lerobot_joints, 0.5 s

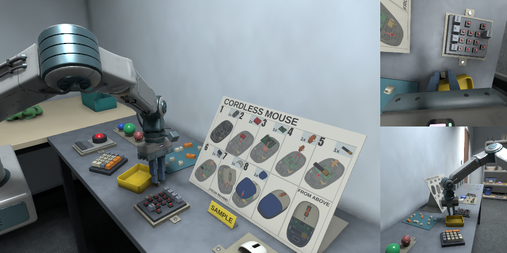R joints 57 63 61 110 104 -67 119, 508 -153 32, -8 -19 -98, -97 -22 12, 21. Torso joints 528. Camera 138 -791 505, 57 73 -38, 79 -62 -1
{"j1.pos": 57.4, "j2.pos": 62.8, "j3.pos": 61.5, "j4.pos": 110.3, "j5.pos": 103.8, "j6.pos": -66.9, "j7.pos": 119.2, "grip.pos": 19, "t1.pos": 527.8}

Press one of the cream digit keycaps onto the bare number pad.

{"j1.pos": 56.8, "j2.pos": 63.9, "j3.pos": 60.0, "j4.pos": 110.2, "j5.pos": 102.4, "j6.pos": -65.8, "j7.pos": 120.0, "grip.pos": 19, "t1.pos": 528.0}
